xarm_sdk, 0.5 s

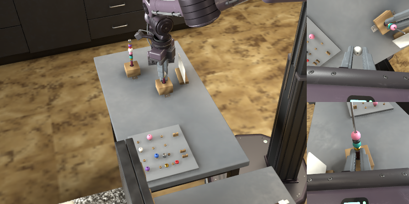R 457 -31 58, -9 86 -50, 99 10 0, 9. L 457 83 179, 0 0 -100, -46 -89 0, 19. Base. Camera 450 1227 1067, 3 -74 -67, -100 0 -5
right.set_servo_cartesian([456.7, -30.6, 58.2, 179.9, -60.1, 96.1])
right.set_gripper_position(66)
left.set_servo_cartesian([457.1, 83.0, 178.5, -179.8, -0.1, -27.2])
left.set_gripper_position(147)
base.move(0.0, 0.0, 0.0)

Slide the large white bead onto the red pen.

right.set_servo_cartesian([456.7, -31.7, 58.1, 179.8, -60.1, 96.1])
right.set_gripper_position(1)
left.set_servo_cartesian([455.3, -15.1, 209.1, -180.0, 0.0, -24.5])
left.set_gripper_position(0)
base.move(-0.2, 0.0, 0.0)
